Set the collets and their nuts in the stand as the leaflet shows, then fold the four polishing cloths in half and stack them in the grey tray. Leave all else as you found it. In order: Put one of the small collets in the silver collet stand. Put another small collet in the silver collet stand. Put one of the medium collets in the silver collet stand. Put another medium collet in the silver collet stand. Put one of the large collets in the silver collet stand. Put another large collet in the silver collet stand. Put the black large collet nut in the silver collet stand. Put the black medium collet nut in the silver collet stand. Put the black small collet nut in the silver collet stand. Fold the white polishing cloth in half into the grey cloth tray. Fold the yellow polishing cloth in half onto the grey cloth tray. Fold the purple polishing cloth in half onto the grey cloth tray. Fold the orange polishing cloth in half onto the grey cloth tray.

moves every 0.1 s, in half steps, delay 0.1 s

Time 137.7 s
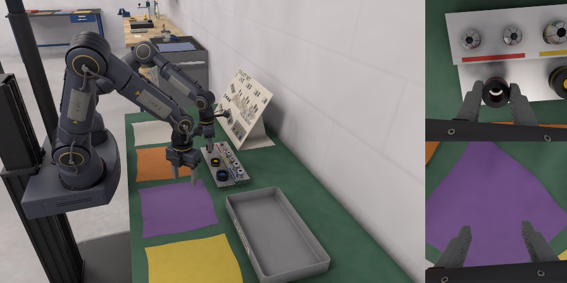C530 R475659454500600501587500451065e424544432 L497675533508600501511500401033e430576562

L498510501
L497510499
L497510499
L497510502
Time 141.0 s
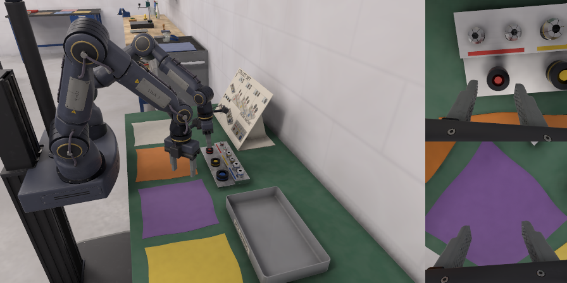C530 R474652458500600501589500454063e424537433 L494668534509600501510501401044e429567562

R464508588500482500500 L441484557501528502500
R465508587500482500500 L439492561502530503500
R466508588500480500500 L437496562502532503500
R465508587500482500500 L439498561501532502500
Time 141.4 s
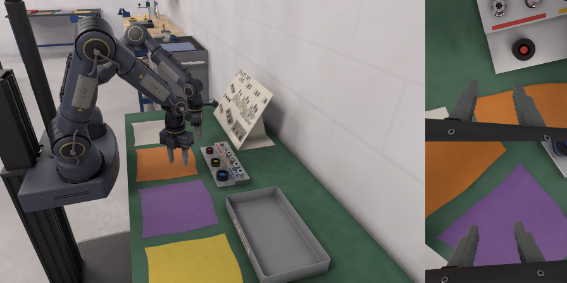C530 R466654477500600500594500467045e428537442 L481665546508600500490501401044e419559574

R465508589500482500500 L438498563501534502500
R465506589500482500500 L438496563502534503500
R465506587500480500500 L440496562502532503500e454492551
R465508587502480499500 L440498562502532503500
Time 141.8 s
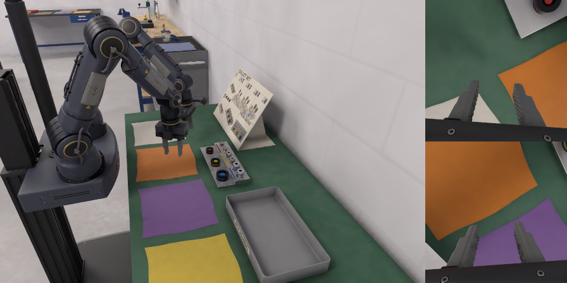C530 R459656496500600500598500480045e431539454 L469664559506600500466502406044e409555585

R465508587502482499500 L439498561499532503500
R465508587500482500500 L439496561501534502500
R465508587500480500500 L440496562502534503500
R467508585501480502500 L442498561502532503500
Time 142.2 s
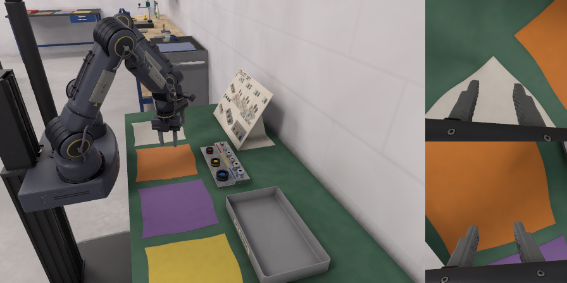C530 R452658514500600499600500494045e433542467 L456664572505600499444502417044e397553593

R468508583501482502500 L441498559502532503500
R464508585502482499500 L439498561502532503500
R466508584502482499500 L439496561501532502500
R465508587500482500500 L439496561501534502500
